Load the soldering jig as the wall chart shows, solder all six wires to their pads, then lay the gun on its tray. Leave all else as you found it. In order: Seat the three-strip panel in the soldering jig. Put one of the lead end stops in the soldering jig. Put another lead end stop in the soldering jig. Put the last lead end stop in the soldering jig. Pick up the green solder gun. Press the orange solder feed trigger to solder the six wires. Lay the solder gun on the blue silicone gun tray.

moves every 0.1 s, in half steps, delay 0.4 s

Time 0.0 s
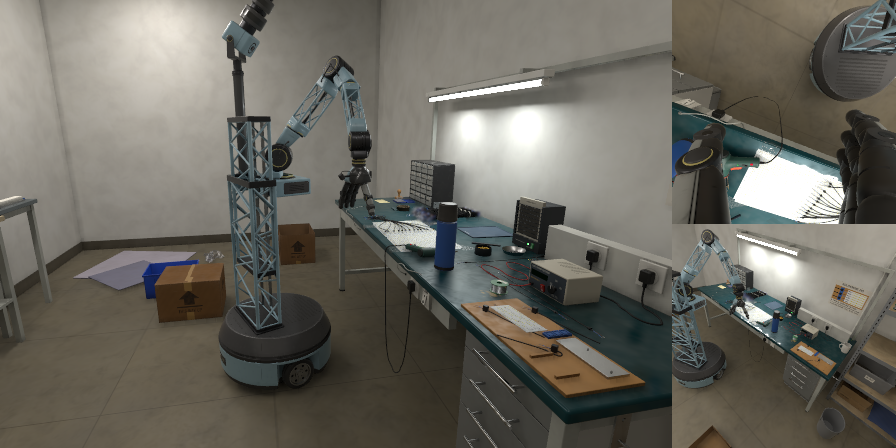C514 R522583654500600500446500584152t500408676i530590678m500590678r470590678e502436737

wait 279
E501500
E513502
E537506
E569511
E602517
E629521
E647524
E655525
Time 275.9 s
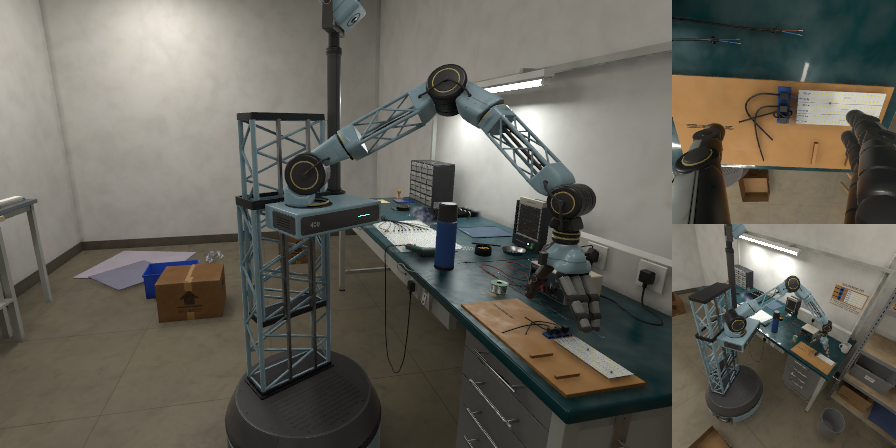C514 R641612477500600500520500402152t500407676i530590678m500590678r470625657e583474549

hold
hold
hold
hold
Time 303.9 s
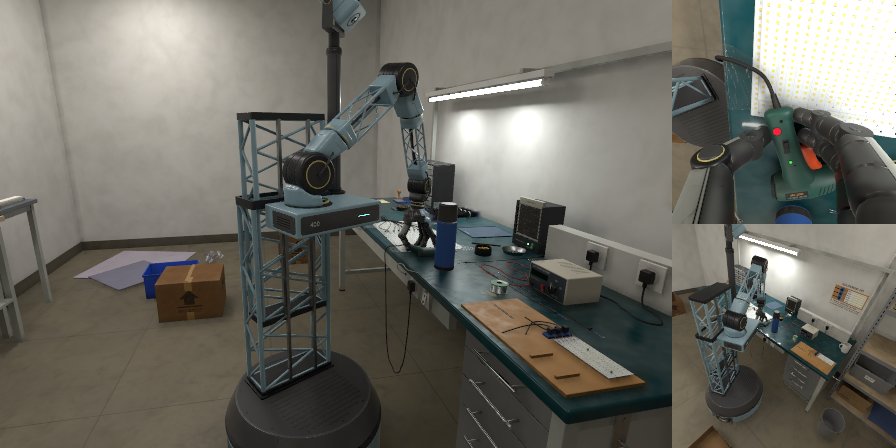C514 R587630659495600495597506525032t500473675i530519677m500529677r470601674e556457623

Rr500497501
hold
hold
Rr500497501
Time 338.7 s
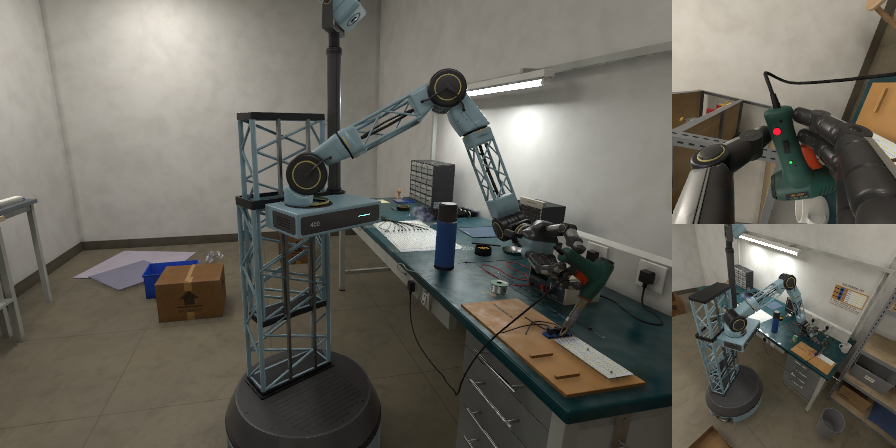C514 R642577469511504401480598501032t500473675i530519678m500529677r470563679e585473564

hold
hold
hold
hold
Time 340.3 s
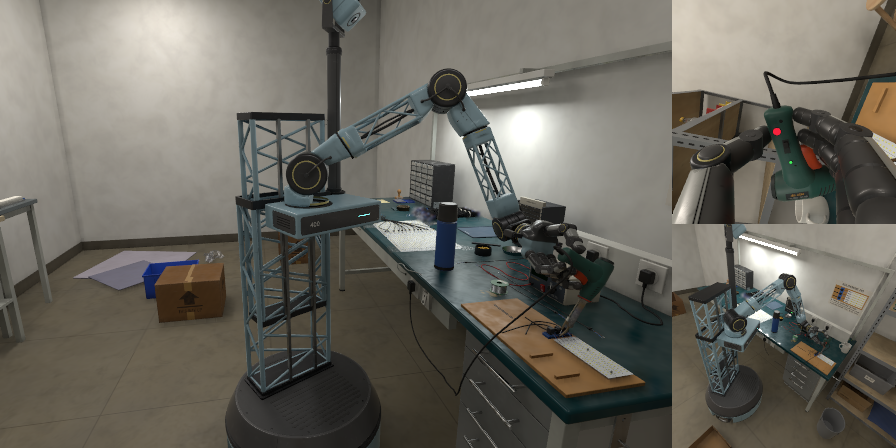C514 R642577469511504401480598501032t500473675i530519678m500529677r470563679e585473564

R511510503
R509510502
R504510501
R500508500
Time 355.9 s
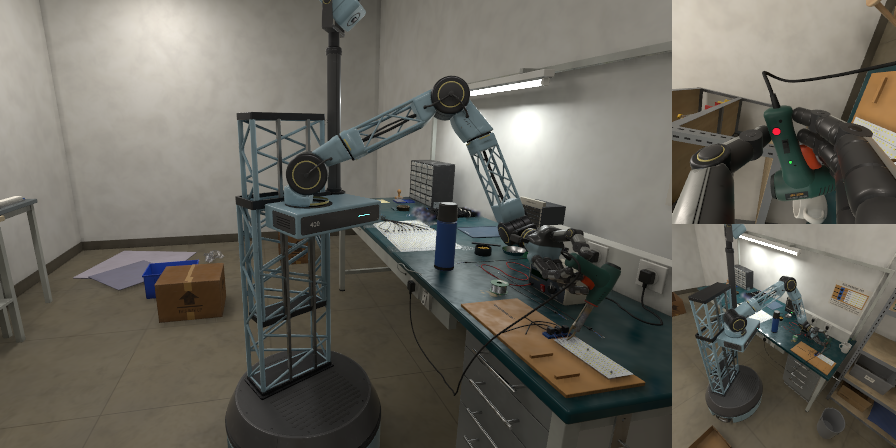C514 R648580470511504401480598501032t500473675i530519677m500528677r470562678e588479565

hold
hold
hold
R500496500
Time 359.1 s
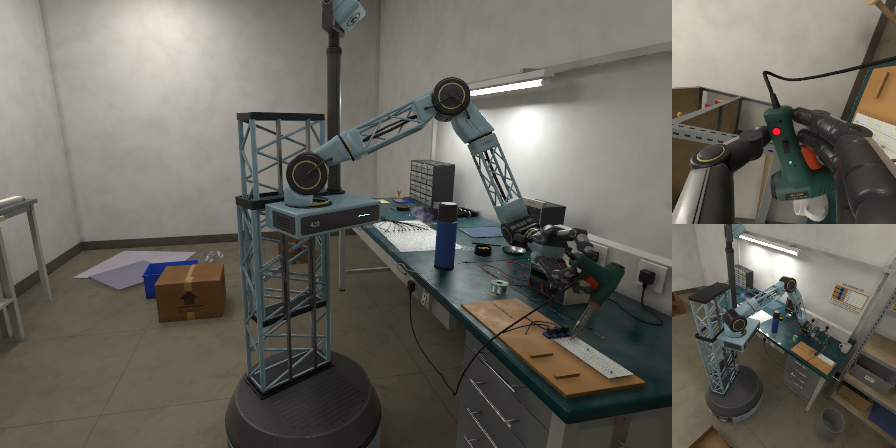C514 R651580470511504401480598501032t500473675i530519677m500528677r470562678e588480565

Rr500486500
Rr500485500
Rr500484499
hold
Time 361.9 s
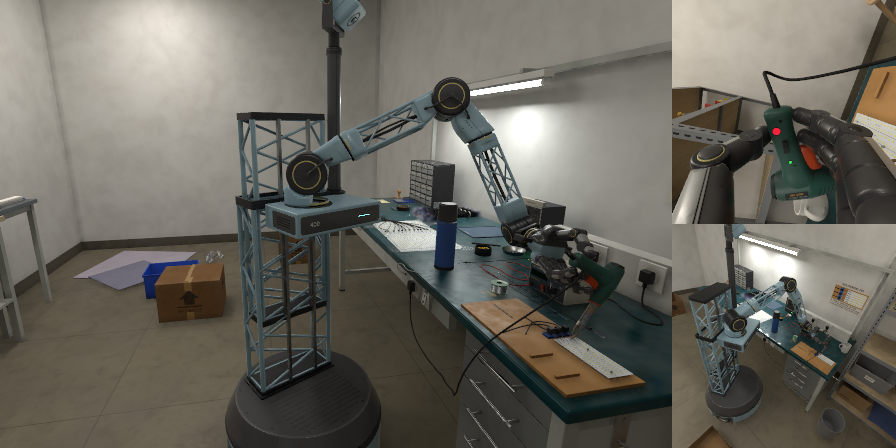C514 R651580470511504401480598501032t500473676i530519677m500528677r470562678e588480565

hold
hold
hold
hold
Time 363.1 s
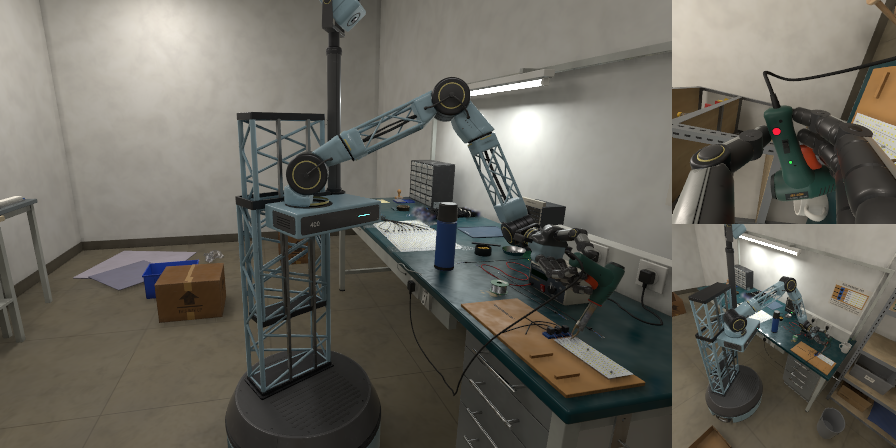C514 R651580470511504401480598502032t500473675i530519677m500528677r470562678e588479565

R509504502
R504508501
R502508499
R500506500
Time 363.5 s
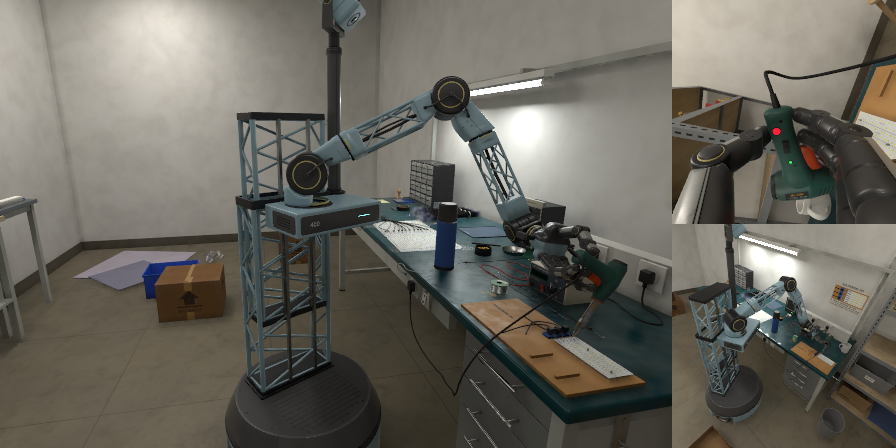C514 R653579471511504401480598502032t500473675i530519677m500528677r470562678e588479565

R500504500
hold
hold
hold
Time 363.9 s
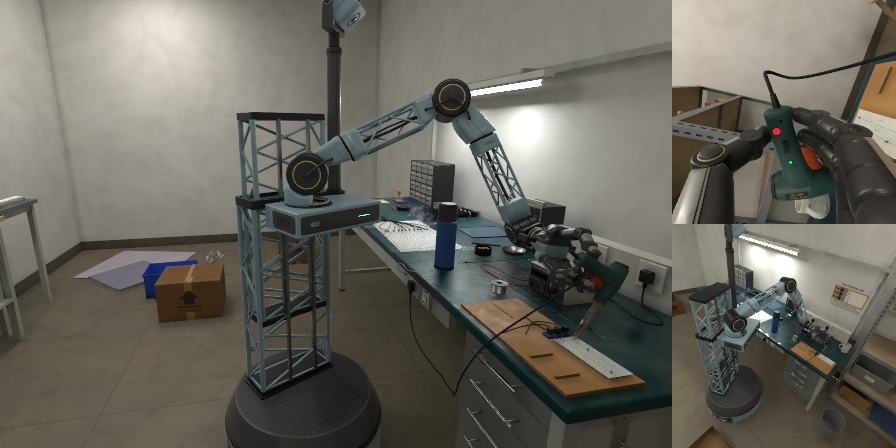C514 R653580471511504401480598501032t500473675i530519677m500528677r470562678e589481565

hold
hold
hold
hold
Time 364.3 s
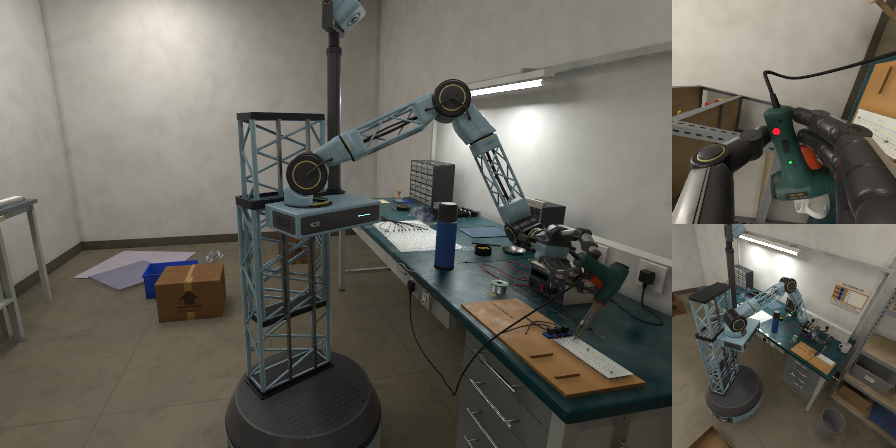C514 R653580471511504401480598501032t500473676i530519677m500528677r470562678e589481565

hold
hold
hold
hold
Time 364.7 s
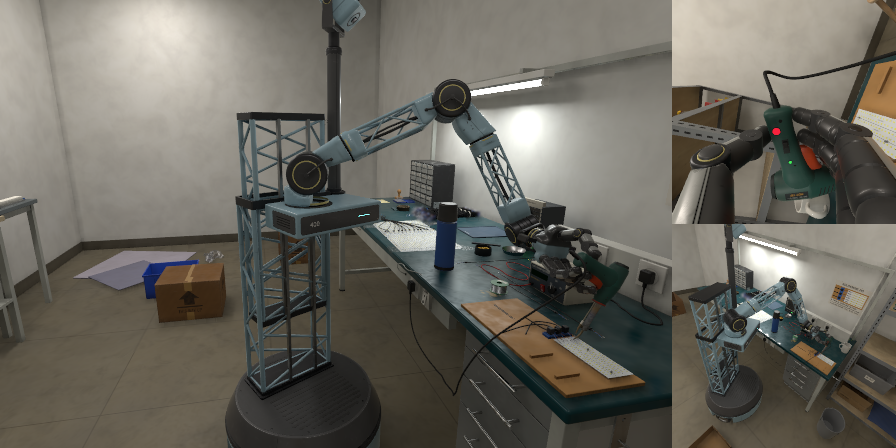C514 R653580471511504401480598501032t500473676i530519677m500528677r470562678e589481565

hold
hold
hold
hold
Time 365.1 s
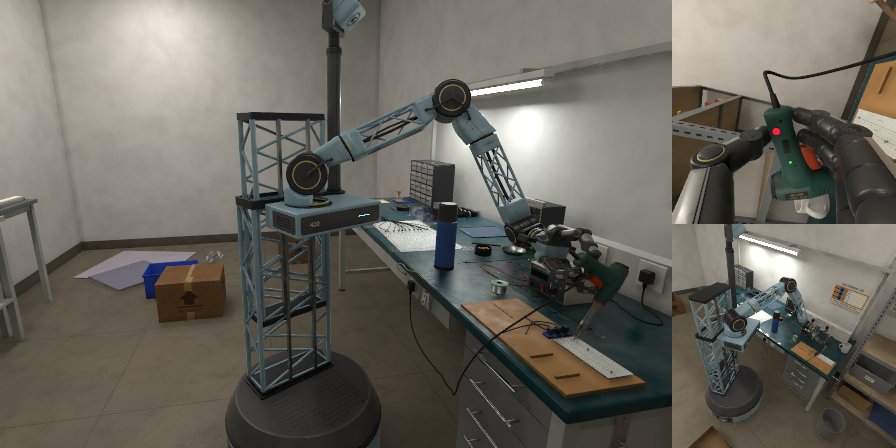C514 R653580471511504401480598501032t500473676i530519677m500528677r470562678e589481566

Rr500490500
hold
Rr500490500
Rr500487499
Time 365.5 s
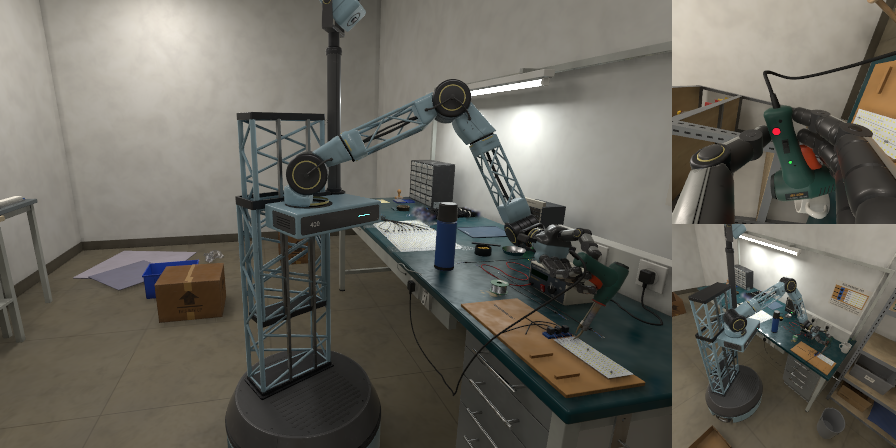C514 R653580471511504401480598501032t500473676i530519677m500528677r470562678e589481566

Rr500484499
Rr500484499
hold
hold
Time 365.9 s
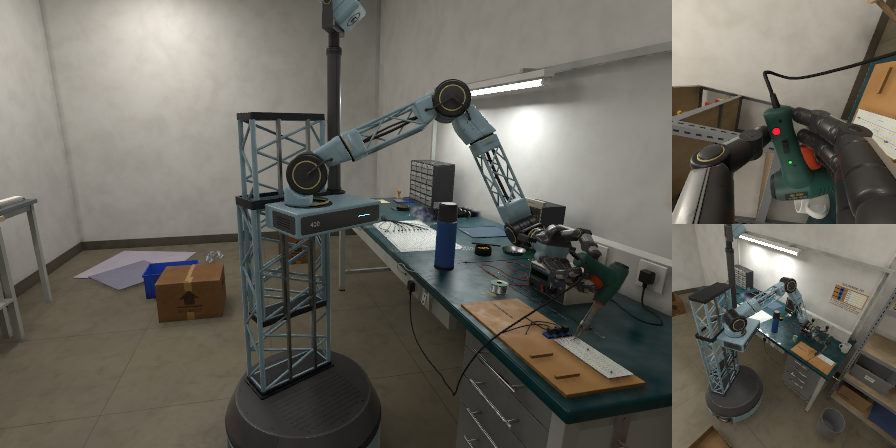C514 R653581471511504401480598501032t500472676i530519677m500528677r470556678e589481565

hold
hold
hold
hold
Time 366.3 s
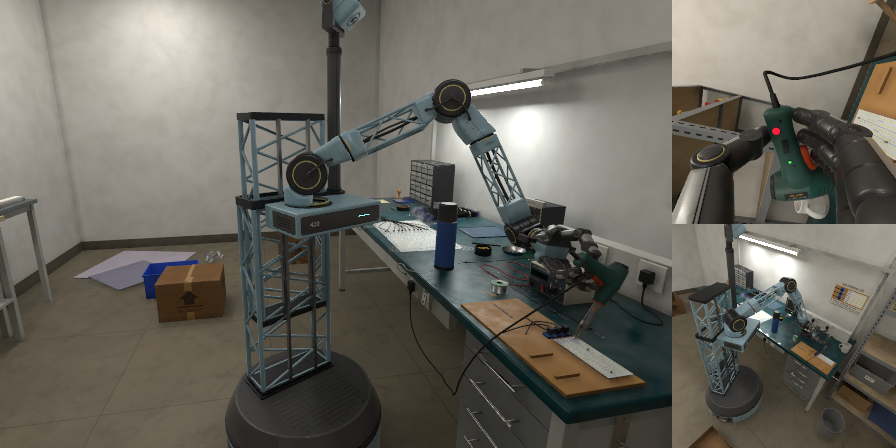C514 R653581471511503401479598501032t500472676i530519677m500528677r470550678e589481566

hold
Rr500504500
Rr500515499
Rr500516499
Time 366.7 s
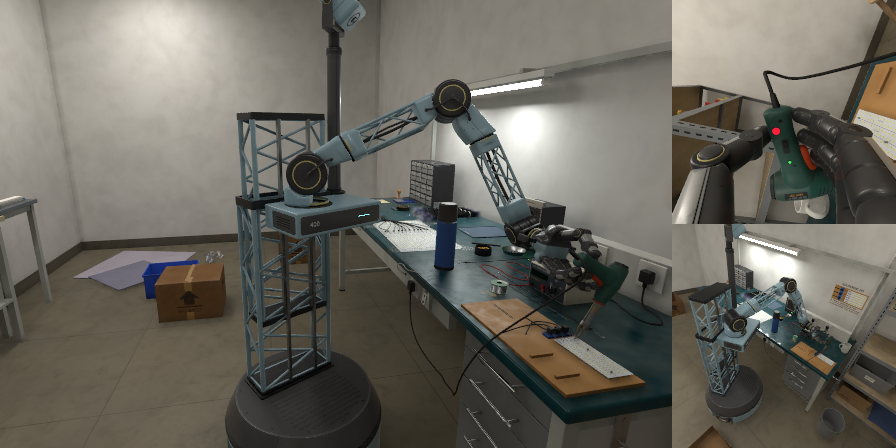C514 R653581471511503401479598501032t500472676i530519677m500528677r470550678e589481566

Rr500516498
Rr500505500
Rr500496501
Rr500491501
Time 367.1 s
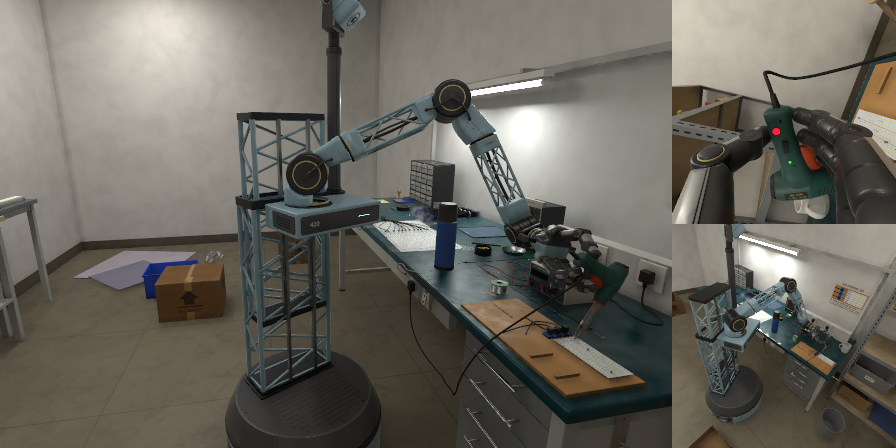C514 R653581471511504401479598501032t500472676i530519677m500528677r470563678e589481566

hold
hold
hold
hold
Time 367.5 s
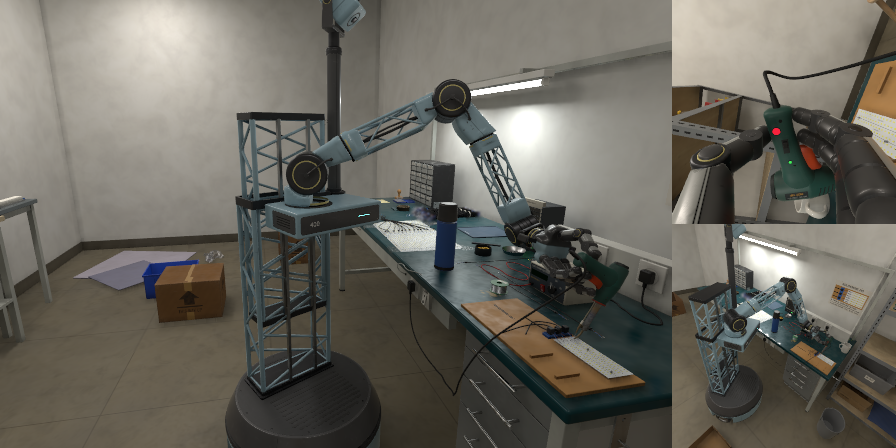C514 R653581471511504401480598501032t500472676i530519677m500528677r470565678e589481566

hold
hold
hold
hold
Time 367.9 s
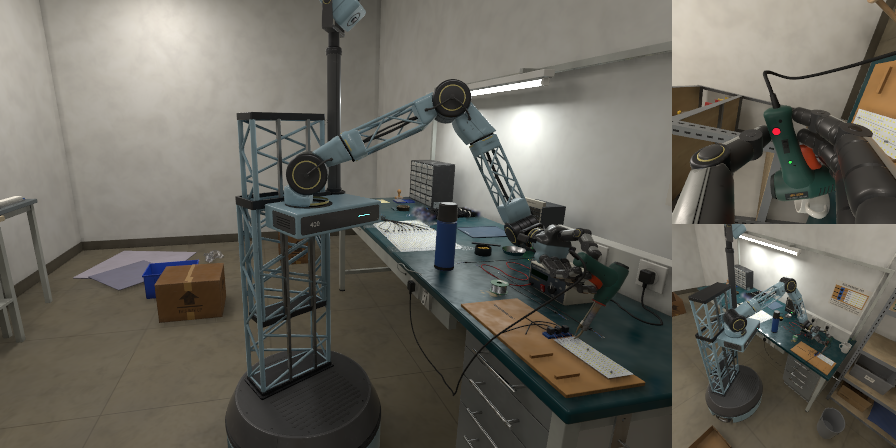C514 R653581471511504401480598501032t500472676i530519677m500528677r470561678e589481566

hold
hold
hold
hold
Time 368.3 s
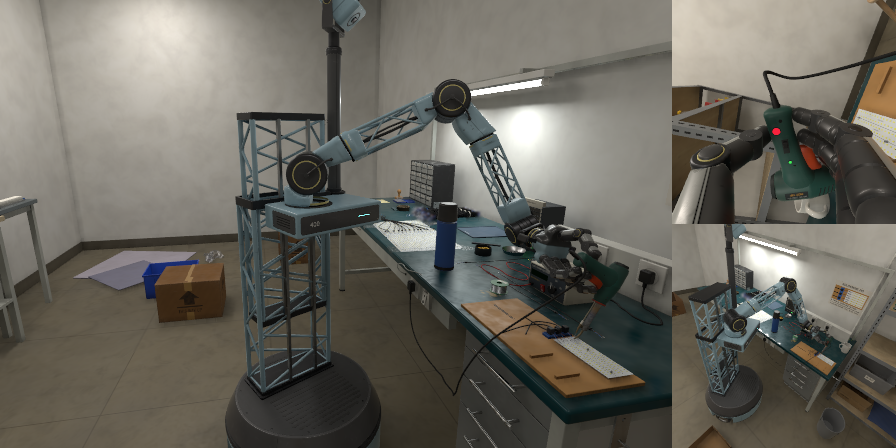C514 R653581471511504401480598501032t500472676i530519677m500528677r470561678e589481566

hold
hold
hold
hold
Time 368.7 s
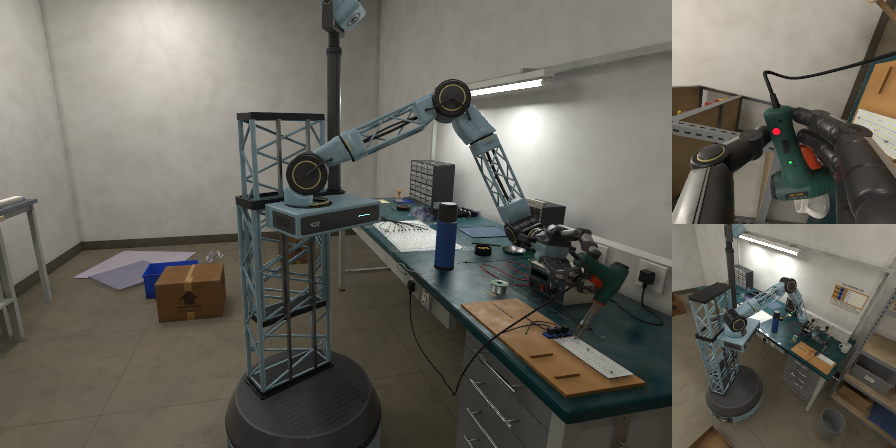C514 R653581471511504401480598501032t500472676i530519677m500528677r470561678e589481566

hold
R500496500
R500492500
R502488499
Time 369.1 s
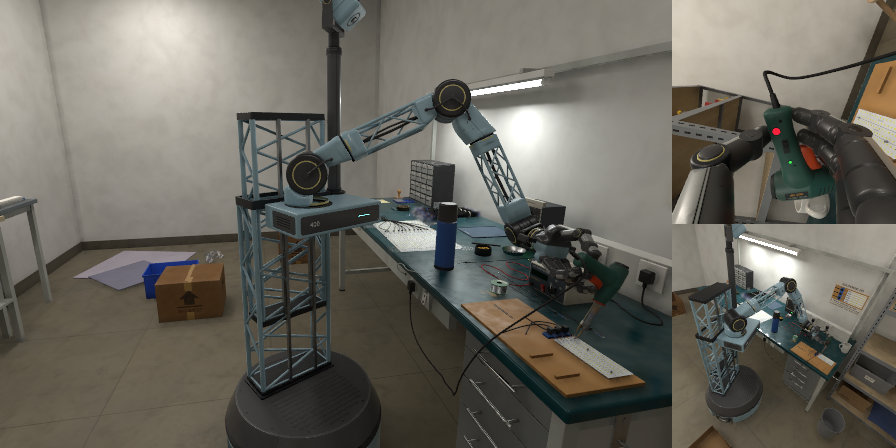C514 R653581471511504401480598501032t500472676i530519677m500528677r470561678e589481566

R506488500
R511494501
R513500502
R509504502e504508493
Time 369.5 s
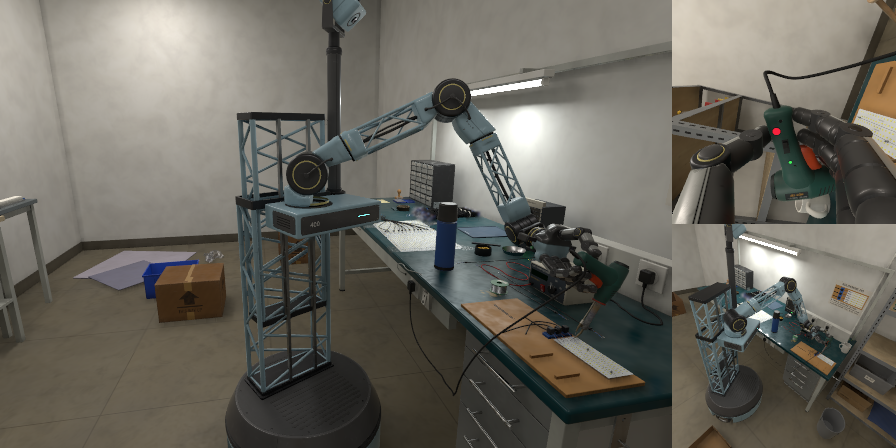C514 R654579471511504401480598502032t500473676i530519677m500528677r470561678e588480566

R504506501
R499508498
R500506500
hold
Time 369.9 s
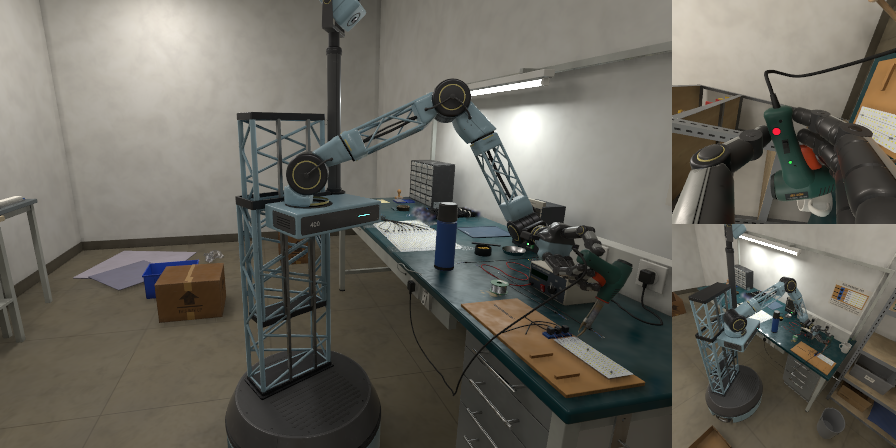C514 R656579471511504401480598502032t500473676i530519677m500528677r470561678e589481565

R498502501
hold
hold
hold
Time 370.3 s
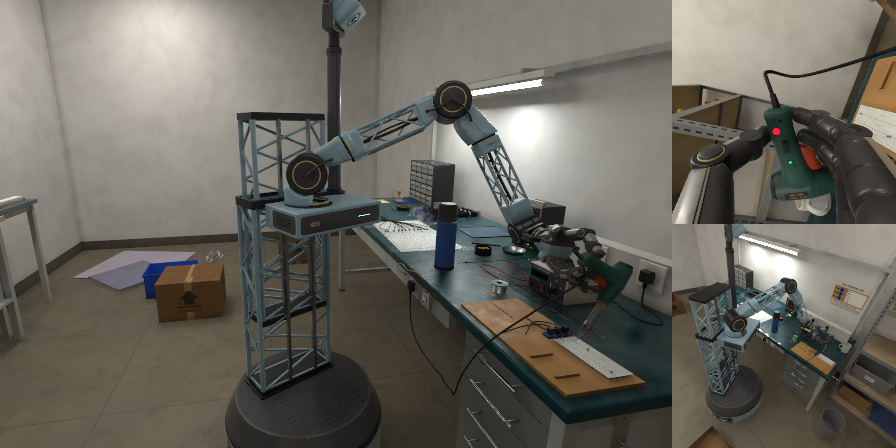C514 R656580471511504401480598501032t500472676i530519677m500528677r470561678e589482565

hold
hold
hold
hold
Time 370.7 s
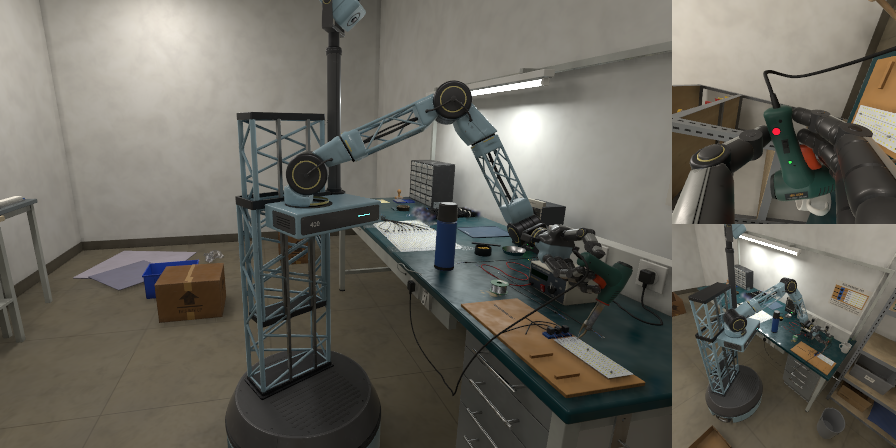C514 R656581471511504401480598501032t500472676i530519677m500528677r470561678e589482565

hold
hold
hold
hold
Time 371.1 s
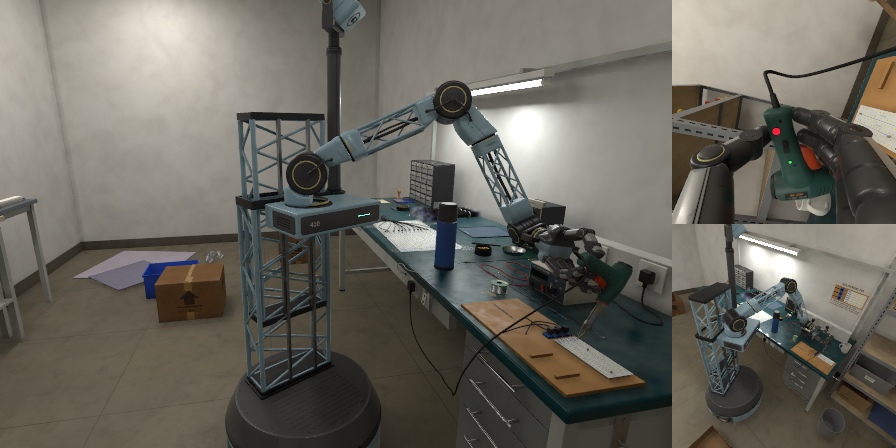C514 R656581471511504401480598501032t500472676i530519677m500528677r470561678e589482565

hold
hold
hold
hold
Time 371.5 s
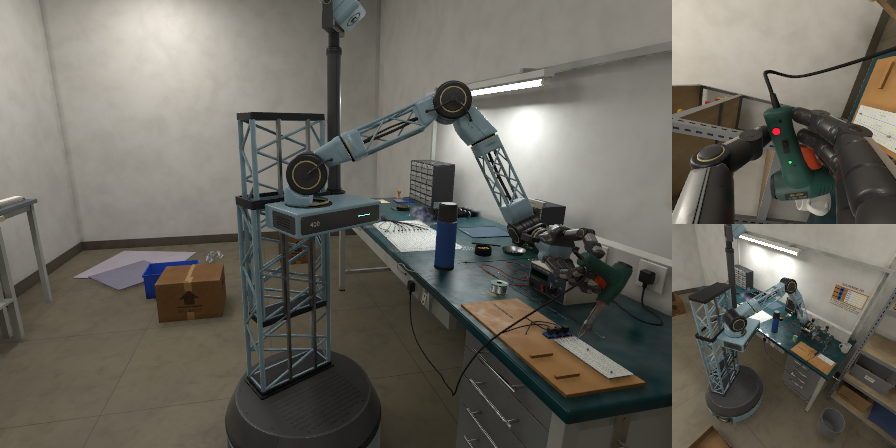C514 R656581471511504401480598501032t500472676i530519677m500528677r470561678e589482565

hold
hold
hold
hold
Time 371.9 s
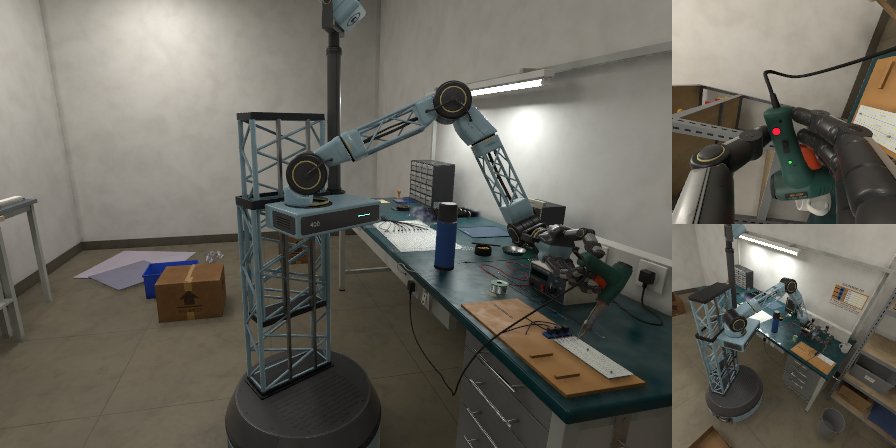C514 R656581471511504401480598501032t500472676i530519677m500528677r470561678e589482565

hold
hold
hold
hold
